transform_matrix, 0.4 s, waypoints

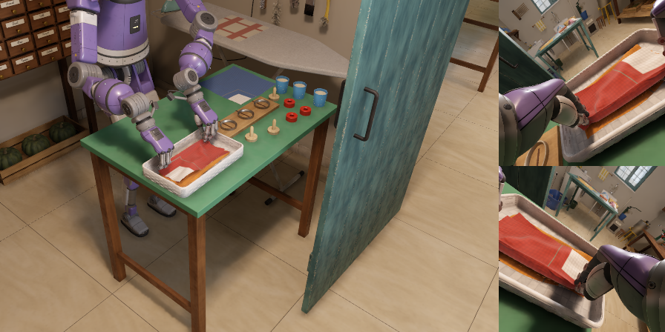R 546 -327 844, 0 0 -100, 100 2 0, 0, tips 15 39 123, 22 47 125, 4 46 125, -13 47 122. L 536 -118 843, 0 -1 -100, -100 -2 0, 0, tips 15 -41 126, 22 -53 127, 8 -51 126, -13 -47 122. Base. Camera 1549 -1184 1853, -47 63 -61, 77 63 5
right matrix: -0.017 1.000 0.001 0.546 1.000 0.017 0.000 -0.327 0.000 0.001 -1.000 0.844; gripper: 0.000; thumb: 0.015 0.039 0.123; index: 0.022 0.047 0.125; middle: 0.004 0.046 0.125; ring: -0.013 0.047 0.122
left matrix: 0.016 -1.000 0.002 0.536 -1.000 -0.016 -0.005 -0.118 0.005 -0.002 -1.000 0.843; gripper: 0.000; thumb: 0.015 -0.041 0.126; index: 0.022 -0.053 0.127; middle: 0.008 -0.051 0.126; ring: -0.013 -0.047 0.122
base: 0.000 0.000 0.000

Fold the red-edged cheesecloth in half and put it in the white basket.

right matrix: -0.017 1.000 0.001 0.544 1.000 0.017 0.000 -0.327 0.000 0.001 -1.000 0.841; thumb: 0.021 0.075 0.103; index: 0.017 0.024 0.111; middle: 0.005 0.034 0.118; ring: -0.013 0.048 0.122
left matrix: 0.015 -1.000 -0.001 0.534 -1.000 -0.015 0.001 -0.118 -0.001 0.001 -1.000 0.840; thumb: 0.021 -0.086 0.100; index: 0.018 -0.026 0.112; middle: 0.005 -0.037 0.118
